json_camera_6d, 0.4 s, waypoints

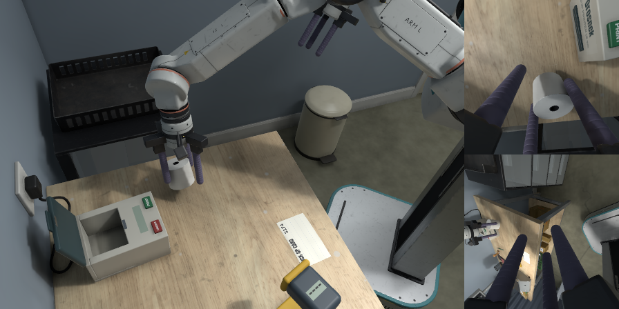R 221 -307 1083, -46 79 41, 11 -40 91, 49. L -113 47 926, 7 83 56, -92 27 -29, 75. Camera 1694, 5 -65 -76
{"right": {"position": [0.221, -0.307, 1.083], "rotation": [-0.882, -0.462, -0.095, 0.112, -0.401, 0.909], "gripper": 0.049}, "left": {"position": [-0.113, 0.047, 0.926], "rotation": [0.390, 0.490, -0.780, -0.918, 0.273, -0.287], "gripper": 0.075}}

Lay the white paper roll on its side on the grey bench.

{"right": {"position": [0.221, -0.307, 1.083], "rotation": [-0.882, -0.462, -0.095, 0.112, -0.400, 0.910], "gripper": 0.049}, "left": {"position": [-0.069, 0.103, 0.868], "rotation": [0.131, 0.190, -0.973, -0.962, 0.260, -0.079], "gripper": 0.065}}
